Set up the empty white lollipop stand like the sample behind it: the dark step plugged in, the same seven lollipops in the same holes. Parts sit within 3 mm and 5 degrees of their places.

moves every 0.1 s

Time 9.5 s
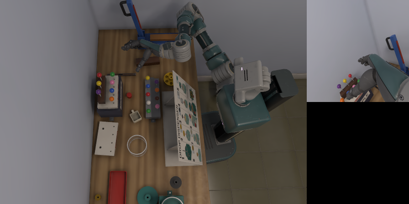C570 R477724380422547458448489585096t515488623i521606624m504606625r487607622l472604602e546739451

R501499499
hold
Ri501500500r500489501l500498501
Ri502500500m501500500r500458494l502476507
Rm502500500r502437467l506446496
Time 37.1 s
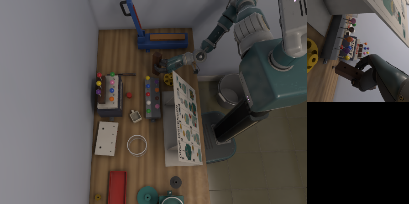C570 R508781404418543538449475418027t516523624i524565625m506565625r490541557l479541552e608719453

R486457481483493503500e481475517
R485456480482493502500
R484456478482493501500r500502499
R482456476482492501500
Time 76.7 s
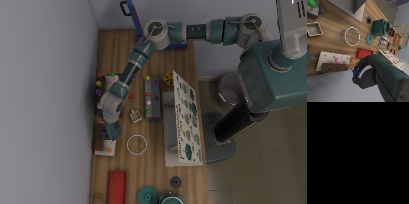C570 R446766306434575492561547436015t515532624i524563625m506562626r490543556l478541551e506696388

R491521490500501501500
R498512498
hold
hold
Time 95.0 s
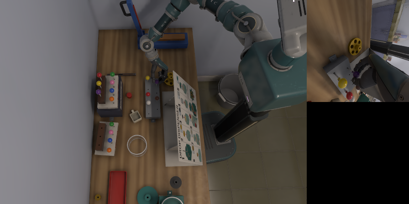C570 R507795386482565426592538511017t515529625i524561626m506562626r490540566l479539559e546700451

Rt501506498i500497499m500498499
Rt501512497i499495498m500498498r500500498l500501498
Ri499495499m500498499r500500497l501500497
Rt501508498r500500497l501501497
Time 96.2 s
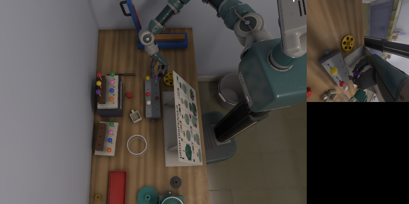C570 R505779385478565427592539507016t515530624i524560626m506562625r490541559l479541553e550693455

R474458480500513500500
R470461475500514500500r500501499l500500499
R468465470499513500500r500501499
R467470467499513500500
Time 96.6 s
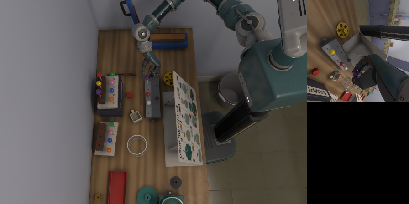C570 R494764378466565432592538491016t515530624i524560626m507561625r490542558l478541552e547691454

R466474464500513500500t501510498r500501499e476498485
R466478462500514500500
R466483459500513501500r500500499l500501499
R467488458500513501500
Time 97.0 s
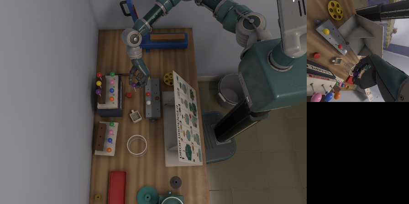C570 R477754361453565440588538472016t515530625i524560626m507561625r490543557l478541551e536691446

R467491456500513501500
R467495455500513500500
R468499454500513501500
R470502453500513501500
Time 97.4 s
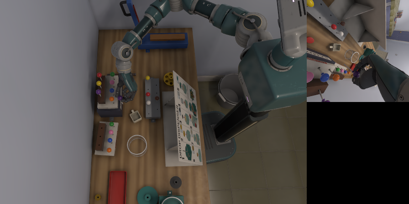C570 R465752346445565448583538459016t515530625i524560626m507561625r490543556l478542551e524692433

R472506453500512501500e473503460
R473510453500512501500e475502458
R474515453500512501500
R475518454500512501500
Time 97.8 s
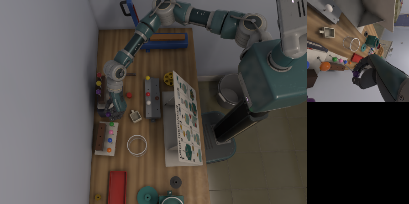C570 R451756324435565460573538443016t515530625i524560626m507561625r490543556l478542551e513694416

R477522455500512501500
R480526456500512501500
R483530460500512501500
R487531465500511501500
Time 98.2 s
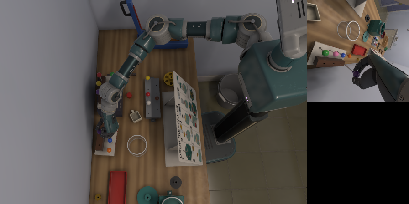C570 R441766307429565472562538432016t515530625i524560626m507561625r490543556l478542551e508698395

R493528477500509500500
R497521488500506500500
R500512497
R502505500
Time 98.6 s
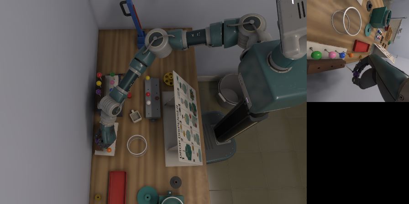C570 R438775300427565479556538426016t515530625i524560626m507561625r490543556l478542551e508703385

R502501500500500501500
hold
hold
R502499499
hold
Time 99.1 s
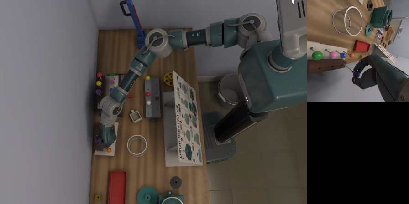C570 R438775301427565479555538426016t515530625i524560626m507561625r490543556l478542551e508703385

hold
Rt501511497m500497499
hold
hold
R498500499502500500500
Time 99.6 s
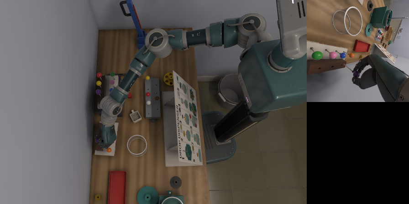C570 R438775301427565479556538426015t515530625i524560626m507562625r490543556l478542551e508703385

R494501498503500500500
R494503496503500500500
R496506497
R498506497501500501500
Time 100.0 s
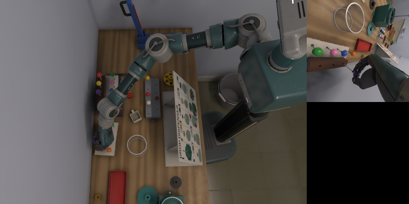C570 R436777300427566481556541428015t515530625i524560626m507562625r490543556l478542551e508704380

R499505498
R499505496
R499506495
R500505496
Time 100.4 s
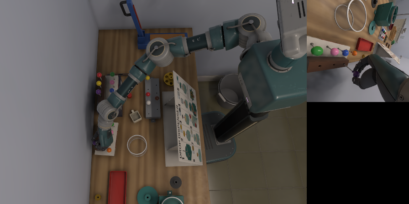C570 R434780298427565481555541428016t515530625i524560626m507562625r490543556l478542551e509706377

R501502498501500500500
hold
hold
hold
R503503501
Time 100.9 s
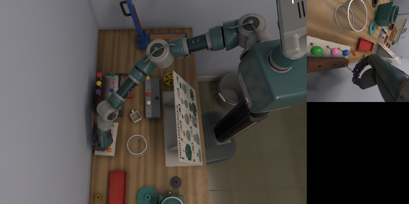C570 R434781298427565481555542428016t515530625i524560626m507562625r490543556l478542551e509707375

R504507502
R504509502
R502506501
R502503500
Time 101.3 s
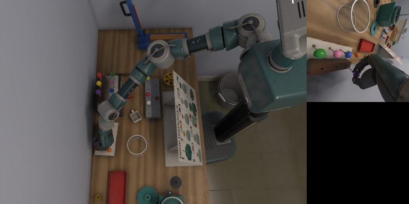C570 R435784299427565481556542428016t515530625i524560626m507562625r490543556l478542551e510709375

hold
hold
hold
Rt500505499i499497499m500498500
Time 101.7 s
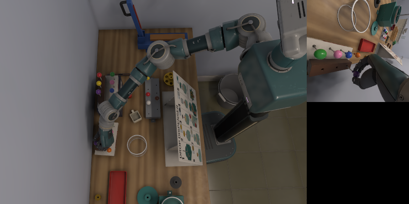C570 R435784299427565481555542428016t515530625i524560626m507562625r490543556l478542551e510709375

R502500499t499500500i500499500m500499500
Rt500499500i500501500m500501500
Rt500499500i500502500m500502500
Rt501498500i500503500m500503500
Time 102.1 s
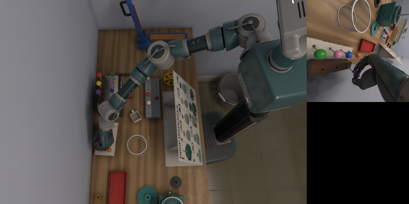C570 R435784299427565481555542428019t515528625i524562626m507564626r490543556l478542551e510709375

R503498500t501498500i500503500m500503500
R508492501t500493500i500509500m500508500r500499502l500499503
R514484504500499500500t500493500i500510500m500509500r500498506
R522476514500493500500r500499505l501498506
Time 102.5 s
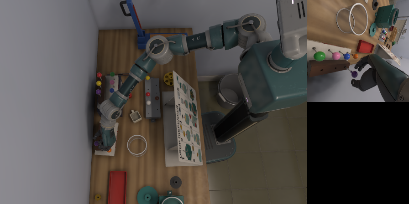C570 R438780300427565480556542429035t515521625i524572626m507572626r490541560l478541554e509706380

R528474524499488500500l500499503
R532476534499484499500r500500502l500500503
R534481540499483499500r500500502l500500502
R534486544500483499500r500500502
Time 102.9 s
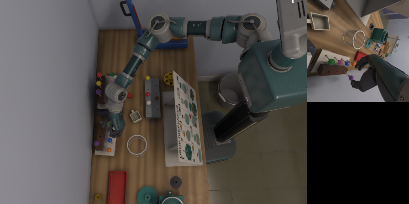C570 R451771314433565464571541442038t515520625i524573626m507574626r490541563l478540558e510701402

R535491545500483499500r500500502
R535496545499483499500l501500501
R535499545499484499500r500499501
R535503546499484499500r500499501
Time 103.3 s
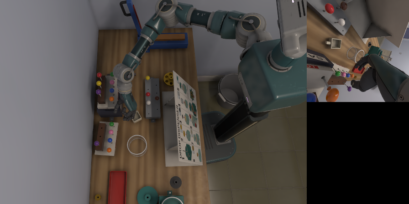C570 R463770331442565451581540457039t515520625i524573626m507574626r490541565l479540559e518700422

R534505546500484499500l500499501
R534508545500485500500r500500501
R534511544500485500500
R534514544499485499500
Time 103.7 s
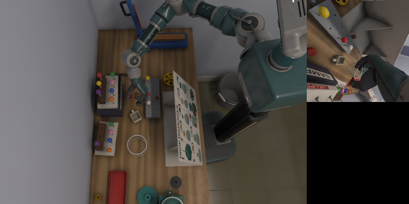C570 R477773349454565440588540475039t515520625i524574626m507574626r490540566l478539560e529700437

R532515543499485499500
R532519542500484499500
R531523540500484500500e516499514
R528527535500484499500
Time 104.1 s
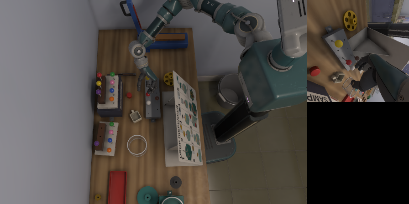C570 R490780366469564430592539495039t515520625i524574626m507574626r490540566l478539560e538700445

R523530526500485499500
R514528509500488500500
R504523493500492500500
R498516485
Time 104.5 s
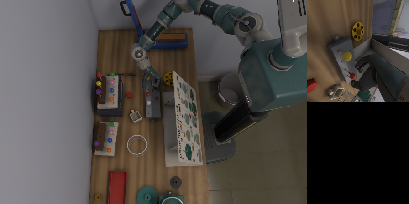C570 R497792371482564425592538511039t515520625i524574626m507574626r490540566l478539560e538704443

R498512485
R499507491
hold
hold
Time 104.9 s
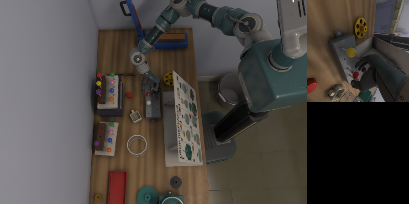C570 R496795368482564425592538511039t515520625i524574626m507574626r490540566l478539560e535707440

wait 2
R501499499
hold
R501499499t500507500i500493500m500494500
R500499498
R500499498500500501500t499506499i499492499m500494499
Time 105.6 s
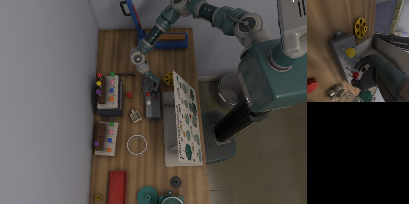C570 R496795368482564425592538511032t516524625i524570626m507571626r490540566l478539560e535707440

Rt499506499i499492499m500494499
Rm500495500
Rt500503500i500495500m500496500
R501499499t500498500i500501500m500495500
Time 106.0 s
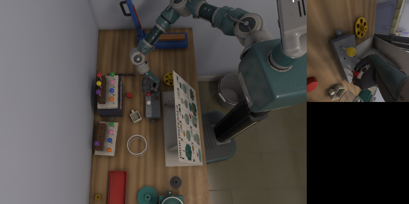C570 R496795368482564425592539511019t515529624i524562626m507563625r490540566l478539560e535707440

Rm500495500
Rm500495500
Rt501506499i500497499m499499499r500500499
R501498499t501507499i500496499r500500497l501501498
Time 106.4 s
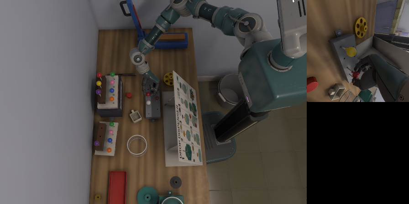C570 R496795368482564425592539511020t515527624i523563625m507560626r490540566l478539560e535707440

R501495499
R501489499t500504499m500498499r500500497l501500497
R501482500t500505499i499496499m500497499r500500497l500500498
R501474499502501500500r500500497l500500498
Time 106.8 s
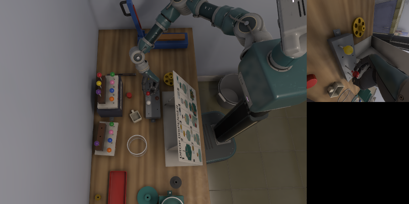C570 R495791368482564425592539511017t515529624i524562625m506561625r490540562l479539556e536705441

R502465497504503501500l500500498
R500459493507507502500m500498499r500501498l500501498
R497457488510511503500
R493458482511514503500
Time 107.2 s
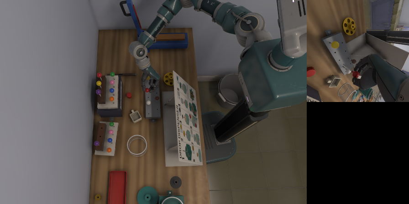C570 R494776366473570434591540506017t515529624i524561625m506560625r490541560l479540554e537697446

R488461477511516504500e488480495
R482466473510516505500e482484488
R476470469509517505500
R472476466506518505500
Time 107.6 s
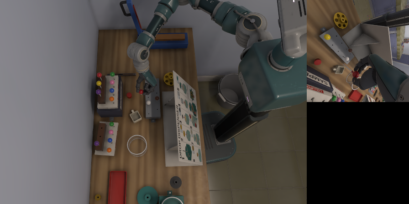C570 R486762356456576453588546492017t515529624i524561625m506560625r490541559l479541554e531691441

R467481464503519506500
R463488463501519506500
R459495462498519506500t500506498r499501499l500500499
R458503462495519505500t500507498i499496499
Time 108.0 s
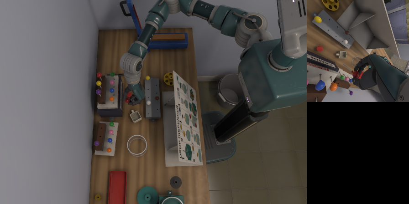C570 R470756342440573468580553471017t514529624i524561625m506560625r490541559l478541554e520691429

R457510464493518504500t500508498i499495499r500501498l500501498
R458516467491517503500r500501498
R459521469489516502500r500501498
R463526473488516501500m500497499l500500499
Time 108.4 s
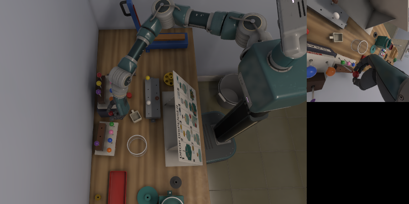C570 R452762328430568476567550446016t514529624i523561625m506561625r490543557l478542552e514697415

R468531477487515500500
R476530483488512500500
R487526491491508500500
R495517497495505500500
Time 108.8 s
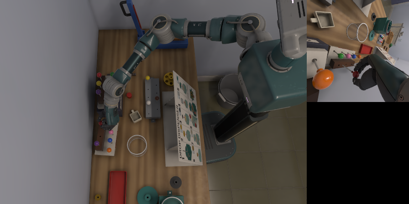C570 R441773320427565478557540428016t514529624i523561625m506561625r490543556l478542551e513707405

R500509500
R501502500499501501500
hold
hold
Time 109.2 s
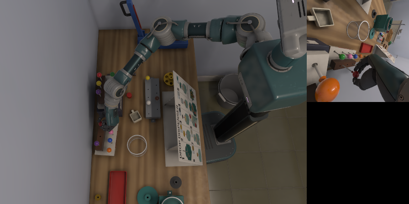C570 R440776321426564479555538426016t514529624i523561625m506561625r490543556l478542551e514709404

hold
hold
Rt502508498i499494498m500498499
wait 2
R497499501500500498500
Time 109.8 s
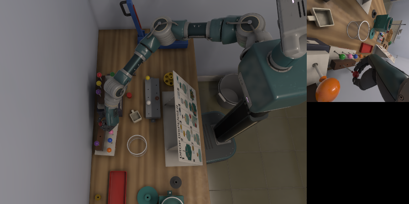C570 R440776321426564478555538426016t514529624i523561625m506561625r490543556l478542551e514709404

R494499502500500496500t502505499i500496499m500499500
R493501502500500496500r500500501l501500501
R495504501500500497500
R496505499t501505499r500499501
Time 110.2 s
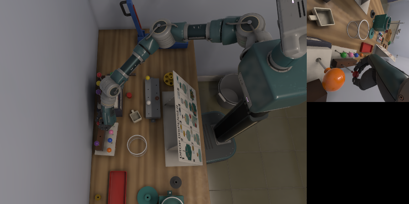C570 R437777322430568478557535426017t515529624i524561625m506561625r490543557l478542552e513710401

R498505497
R499506496500500500500
R499507496
hold
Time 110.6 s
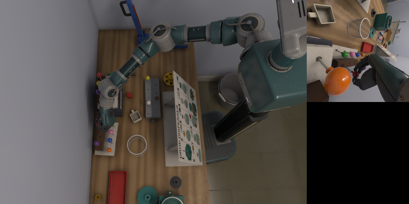C570 R436779321430568478557535426017t515529624i524561625m506561625r490542558l479542552e513711398

R501501498
hold
hold
hold
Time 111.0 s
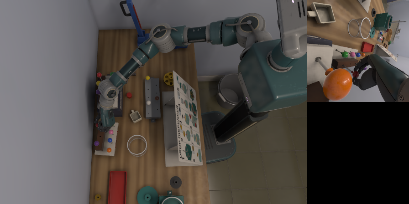C570 R436780320430568478557535426017t515529624i524561625m506561625r490542558l479542552e513712397

R502504500
R503508501
R503509501
R502506501
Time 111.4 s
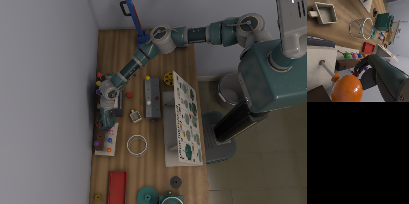C570 R436783321430568478557535426017t515529624i524561625m506561625r490542558l479542552e513713397

hold
hold
R502499499
hold
Rt500504499i499497499r500500501l500500501
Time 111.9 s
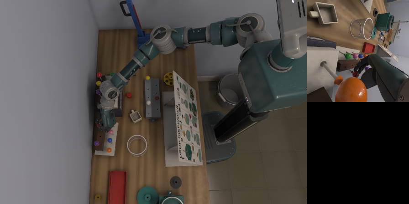C570 R436784321430568478557535426017t514529624i524561625m506561625r490542558l478541553e514713397

R502500499t500501500i500499500m500499500r500500501l500500501
Rt500499500i500501500m500501500r500500499l500500499
Rt500499500i500501500m500502500r500500499l500500499
Rt500498500i500502500m500503500
R501500499t500498500i500503500m500503500
R502498500t501495500i500507500m500507500r500500501l501500501
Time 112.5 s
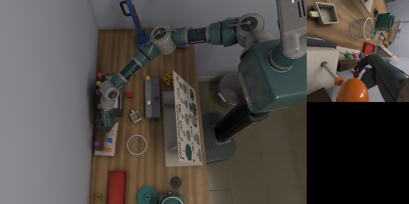C570 R436784321430568478557535426022t514526624i524564626m506564625r490542557l478541552e514714397

R508491501t501492500i500510500m500510500r500500502l501498503
R516484502500499500500t501495500r500499506l500499502
R529482500502495500500l501498503e500485524
R541484498504492500500r500499505l501498503
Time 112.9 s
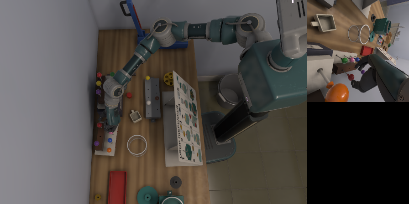C570 R444778321431569476560536429038t515520624i524573626m506574625r490541563l479539556e514710404

R550490503505489500500r500499503
R553497512504489500500r500500502l500500502
R552503524504489500500
R548505532504490500500l500500501
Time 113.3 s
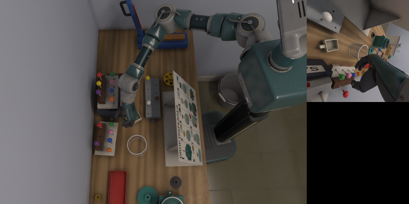C570 R465777328435570470570541441039t515520624i524574626m506574625r490540566l479538558e518705417

R544506538504491500500l500500501
R540506541504491500500
R536506544504492500500l500501501
R533507546503493499500
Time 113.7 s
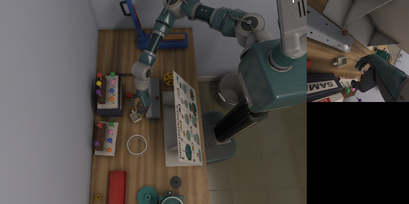C570 R481780345438571467576544452039t515520624i524574626m506574625r490541566l479539559e527703434

R531506547503493499500
R529506549503493500500e530487532
R526506550503494500500e530486529
R524507551503494500500e531485527
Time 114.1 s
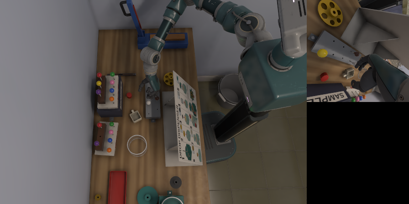C570 R491782363441572464580545460039t515520624i524574626m506574625r490541566l479539559e540698447

R522507552503494500500
R520508552503494500500
R516510551503494500500
R511513547503494500500
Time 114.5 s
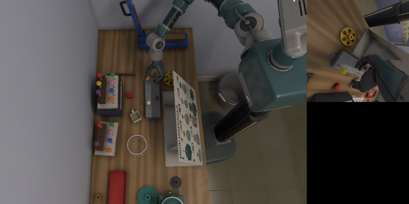C570 R499786385444573462583547469039t515520624i524574626m506574625r490541566l479539559e552692456

R502516530502495500500
R494518510502496500500
R490518496
R490514493
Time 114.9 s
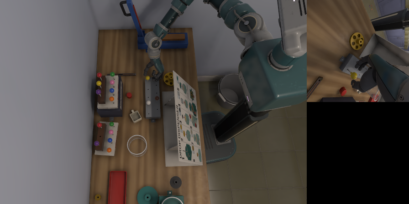C570 R497794392446574460584547475039t515520624i524574626m506574625r490541566l479539559e552694455

R495508495
hold
hold
R501499499
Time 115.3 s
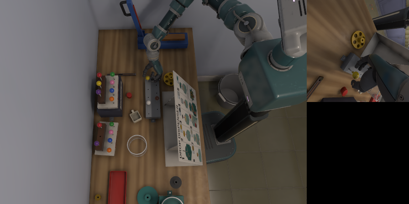C570 R496795391446574460584547475039t515520624i524574626m506574625r490541566l479539559e550696454

hold
hold
hold
hold
R501499499t500505500i500494500m500495500
